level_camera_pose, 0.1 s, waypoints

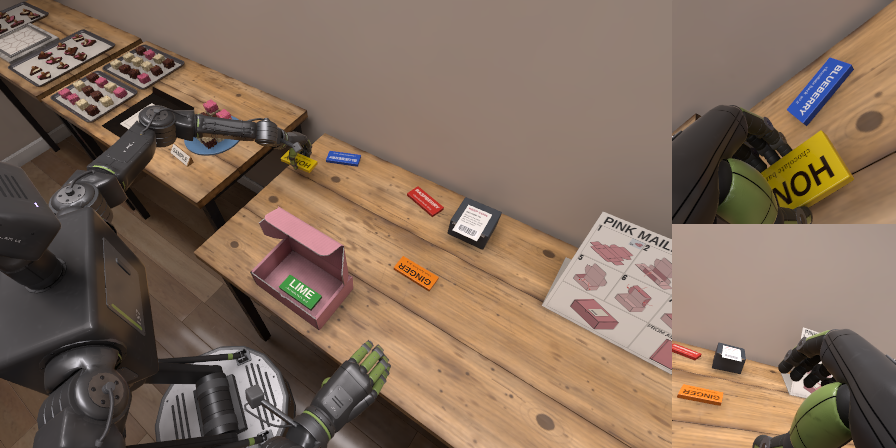R -18 745 231, 25 76 60, 69 -57 44, 64, tips 16 7 125, 21 86 125, 4 86 125, -13 86 122, -27 89 109. L -192 946 996, 1 100 2, -57 3 -82, 48, tips 15 -12 124, 21 -75 125, 4 -74 125, -13 -74 121, -28 -71 109. Base. Camera 1842, -6 80 60, 100 8 0
R496686308525576560569443544064t500500500i500500500m500500500r500500500l500500500 L452736499501600502443503418048t500500500i500500500m500500500r500500500l500500500 B500500500

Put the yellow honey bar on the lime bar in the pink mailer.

R495686308525576560569443544064t501500499 L452736499501600502442502419033t500486499i500505499m500503500r501502500l500499500 B500501500
